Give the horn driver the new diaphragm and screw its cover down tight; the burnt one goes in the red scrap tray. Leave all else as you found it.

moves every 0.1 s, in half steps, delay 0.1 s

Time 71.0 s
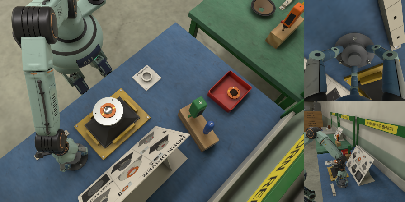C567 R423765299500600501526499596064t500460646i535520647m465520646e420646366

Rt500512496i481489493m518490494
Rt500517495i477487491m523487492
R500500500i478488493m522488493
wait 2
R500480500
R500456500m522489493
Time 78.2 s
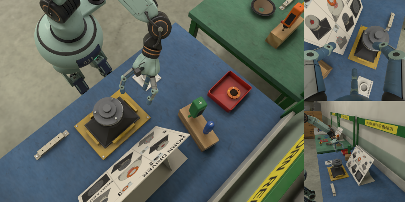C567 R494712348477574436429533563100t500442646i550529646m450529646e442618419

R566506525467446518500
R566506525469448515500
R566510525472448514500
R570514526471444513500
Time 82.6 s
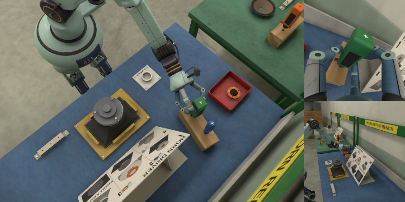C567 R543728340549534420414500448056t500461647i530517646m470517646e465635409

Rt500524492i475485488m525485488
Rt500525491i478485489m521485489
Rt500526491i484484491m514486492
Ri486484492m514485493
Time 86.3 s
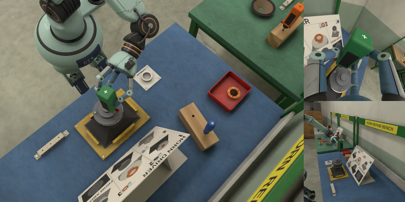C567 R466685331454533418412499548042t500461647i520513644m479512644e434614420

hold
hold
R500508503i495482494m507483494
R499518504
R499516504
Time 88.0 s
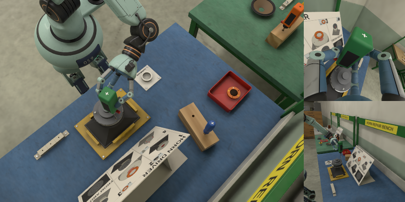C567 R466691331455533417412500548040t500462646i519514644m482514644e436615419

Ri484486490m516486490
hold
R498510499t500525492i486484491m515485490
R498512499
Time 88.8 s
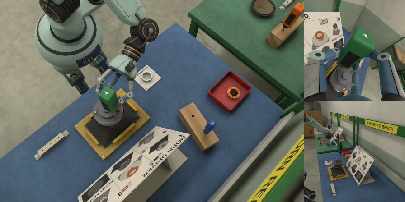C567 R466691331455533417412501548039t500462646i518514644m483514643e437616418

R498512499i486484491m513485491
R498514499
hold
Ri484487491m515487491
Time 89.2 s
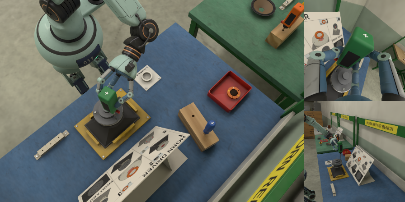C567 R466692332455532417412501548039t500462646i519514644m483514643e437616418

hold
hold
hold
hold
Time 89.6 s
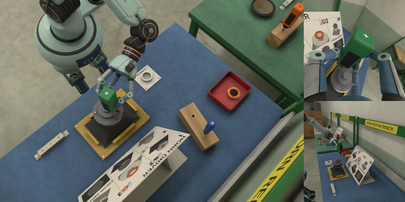C567 R466692332455532417412501548039t500463646i518515644m483514643e437616418

hold
hold
hold
R498512499
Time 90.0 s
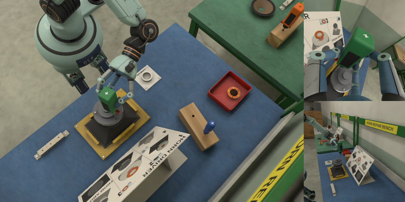C567 R466692332455533417412501548039t500463646i518515644m483514643e437616418

R498514499
hold
R498512499
hold
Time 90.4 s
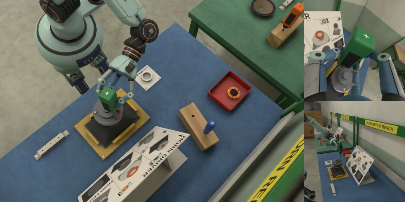C567 R467692331456532416412501547039t500463646i518515644m485516643e437616418

Ri484485490m512484491
hold
Rt500523493i483484488m512481489
hold
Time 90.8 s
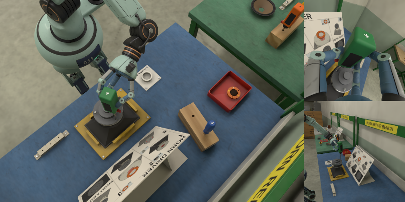C567 R467692331457532416411501546039t500464645i519515645m485517644e437616418

hold
R496506499
R496502499
R493502500503496502500t500522494i483484488m511480489
R491502499503486502500
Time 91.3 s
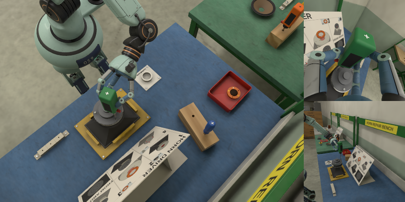C567 R467692331459533415410501544039t500464645i518516644m485516644e435615419

R491502499502480501500
R492502497502480501500t500524493i486485490
R494498498500488503500
R497490500t500526492i488487492m513485491
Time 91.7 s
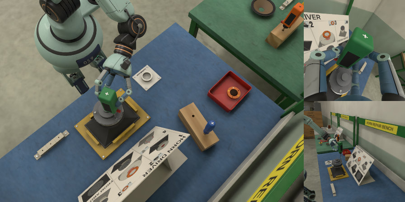C567 R466692331471533410405500531038t500461647i515514643m483513643e429613423

R500474500
R499458502i491486493m515485490
R489458505500504500500
R478466506500508500500
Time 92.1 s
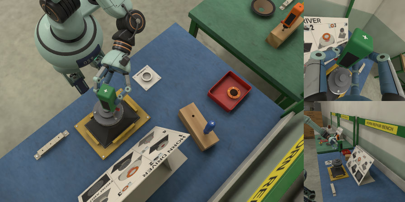C567 R465685331470533411405500532038t500462647i514514643m482513643e425611425

R464482509500510500500
R455494514500512500500
R451498516502514501500i492485493
R449498515502516501500
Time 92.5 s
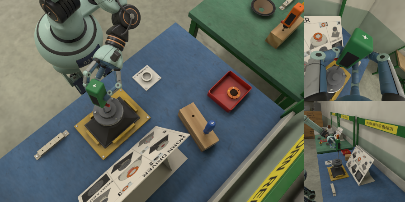C567 R455683334462534414408499540038t500462647i515514643m483513643e421610428

R453502513500516500500
R458506514500514500500
R473514510
R489520505500504500500t500526491i492484493m514484490
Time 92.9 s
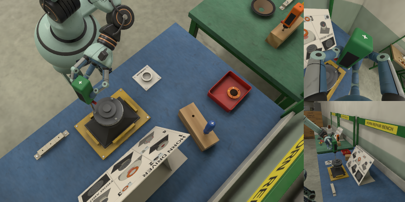C567 R446684337455534418412499548038t500462647i515514643m483513643e419610429

R497514500
hold
R500500500
Ri493484493
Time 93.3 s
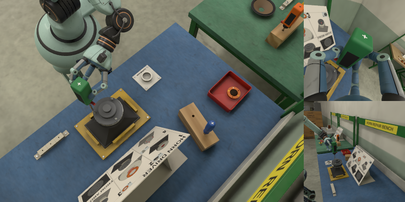C567 R446686337454534418413499549037t500462647i515514643m483513643e420610428

hold
hold
hold
R504508501
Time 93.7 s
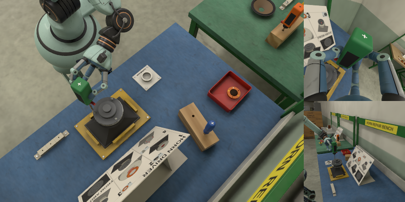C567 R446686336454534418413499549038t500462647i515514643m483513643e420610428

R508514499i494484494m513485491
R507514498
R503512500
R499512502i487488491m514488491
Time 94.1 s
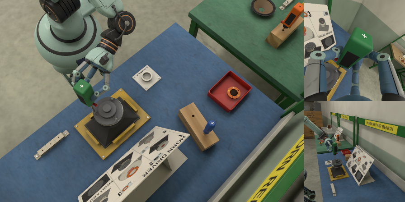C567 R447689336454534418413499549038t500462647i516513643m484514643e423610426

R499510502
R500512500
R500516500
Ri486486491m511486493
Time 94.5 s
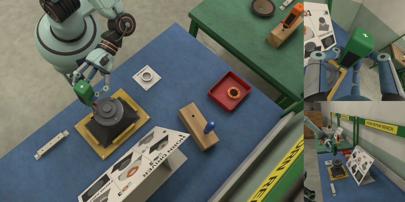C567 R447691336454533418413500549037t500463646i516514643m486515642e424611426

Ri486487492m511487493
hold
hold
hold
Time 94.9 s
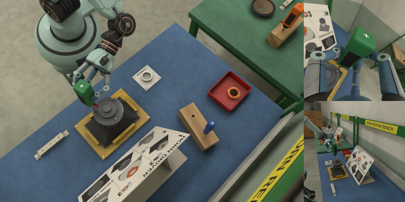C567 R447691336454533417413501549037t500463646i516515643m485515642e424611426

R498512499
hold
hold
R497512500
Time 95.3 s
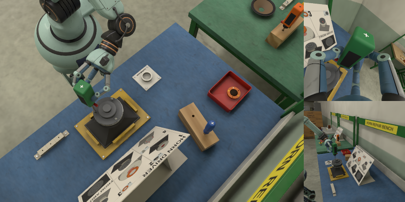C567 R448691336454533417413501549037t500463646i515515643m486515642e424611426

R497514500
R498514499
hold
hold
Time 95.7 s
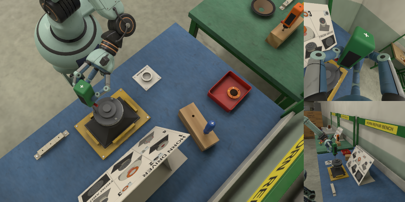C567 R448691336454533417413501549037t500463646i515515643m486515642e424611425

R497514500
hold
R498514499
hold
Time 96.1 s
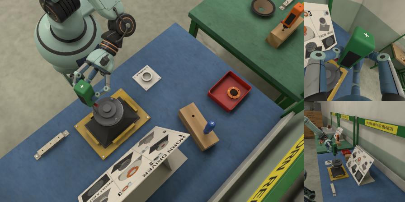C567 R448691336454533417413501549036t500463646i515515643m486515642e424611425

hold
hold
hold
hold
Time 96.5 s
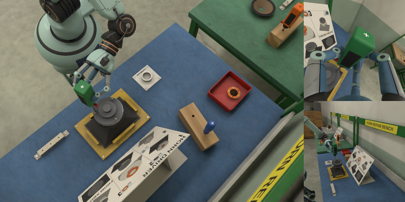C567 R448692336454533417413501549036t500463646i515515643m486515642e424611425

hold
hold
hold
R498514499
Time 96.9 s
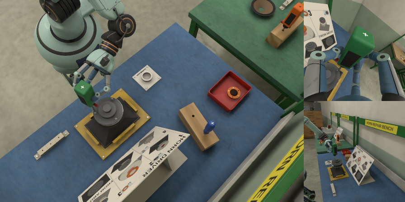C567 R448692336454533417413501549036t500463646i515514643m487515642e425611425

hold
hold
R498508499
hold
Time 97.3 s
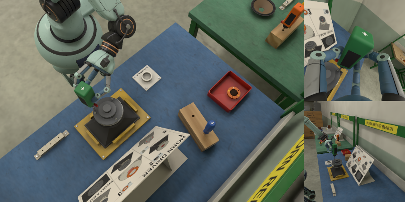C567 R447693336454533418413500549036t500463646i515514643m487516642e425611425

hold
hold
R498512499
hold
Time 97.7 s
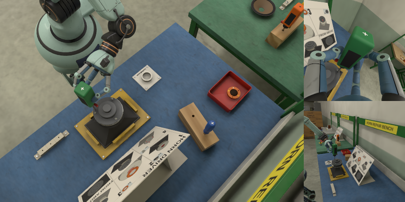C567 R447693336454533418413500549036t500463646i515514643m487515642e425611425

R497514500
hold
hold
hold
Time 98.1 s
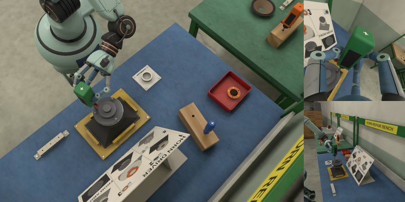C567 R447693336454533417413501549036t500463646i515515643m487515642e425611425

hold
R497502500
R497492500
R498484499
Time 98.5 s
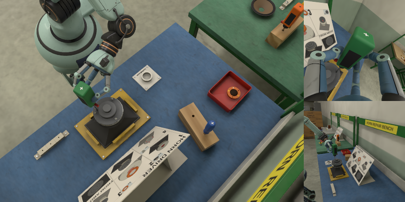C567 R447692336454534418413500549036t500463646i514515643m486515642e424611425

R500476500i490487492m512486492
R499474502
R500476500
R500484500
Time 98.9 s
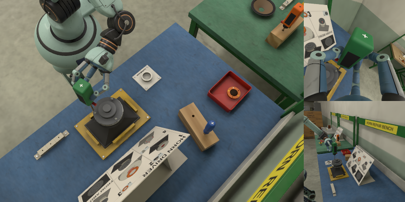C567 R447687336454534418413499549036t500463646i513515643m486515642e422610427

R500494500499500502500
hold
hold
hold
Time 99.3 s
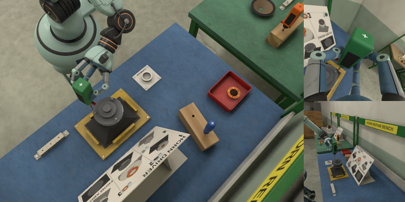C567 R447687336454533418413498549036t500463646i513515643m486515642e421610428

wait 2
R497502500498500493500
R494504501497500490500i491487493m513486491
R497502500498500493500
R500500500
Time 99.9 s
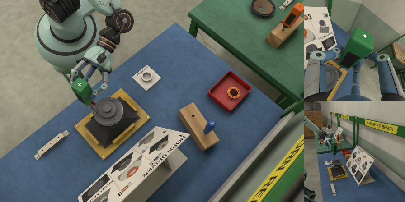C567 R446687336455534417413503549036t500463646i514515643m486515642e421610428

hold
hold
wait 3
R500506500
R500514500
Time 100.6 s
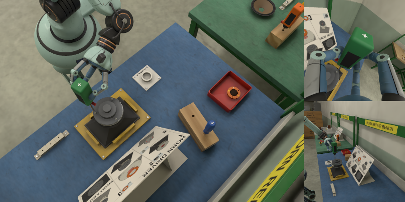C567 R447687336455534417413503549036t500463646i514515643m486515642e421610428

R500516500
R500512500
R500510500
R500510500
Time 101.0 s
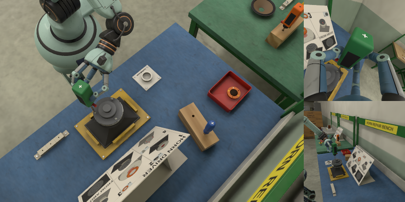C567 R447691336455534417413503549036t500463646i514515643m486515642e423611426

R500512500
R500512500
R500510503
hold
